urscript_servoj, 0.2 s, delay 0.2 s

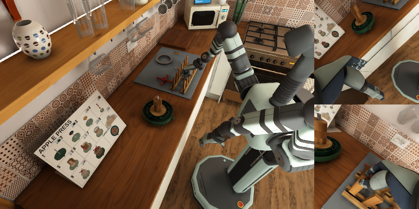R joints 153 23 -73 128 -58 3 -24, 340 -472 141, 19 28 -94, 87 -49 4, 0, tips 13 31 104, 13 49 105, 5 37 58, -8 34 52. L joints 168 3 29 139 1 -17 0, 304 53 161, -40 5 -92, -80 47 37, 81, tips 13 10 103, 18 -89 104, 3 -89 105, -11 -90 102. Torso joints 784. Base. Camera 609 457 941, -5 -66 -75, -100 9 -1
servoj([2.6683, 0.3944, -1.2819, 2.2290, -1.0038, 0.0573, -0.4139]) # right
rq_move(255) # right
set_thumb([0.013, 0.031, 0.104]) # right
set_index([0.013, 0.049, 0.105]) # right
set_middle([0.005, 0.037, 0.058]) # right
set_ring([-0.008, 0.034, 0.052]) # right
servoj([2.9293, 0.0608, 0.5017, 2.4315, 0.0134, -0.2885, 0.0037]) # left
rq_move(0) # left
set_thumb([0.013, 0.010, 0.103]) # left
set_index([0.018, -0.089, 0.104]) # left
set_middle([0.003, -0.089, 0.105]) # left
set_ring([-0.011, -0.090, 0.102]) # left
set_torso([0.784])
set_base([0.000, 0.000, 0.0000])

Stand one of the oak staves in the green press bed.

servoj([2.6592, 0.2849, -1.1198, 1.9943, -1.0118, -0.1378, -0.2282]) # right
set_thumb([0.014, 0.040, 0.101]) # right
set_index([0.014, 0.041, 0.103]) # right
set_middle([0.005, 0.037, 0.055]) # right
set_ring([-0.008, 0.034, 0.050]) # right
servoj([2.9278, 0.0597, 0.5024, 2.4293, 0.0132, -0.2887, 0.0047]) # left
set_base([0.000, 0.000, 0.0004])
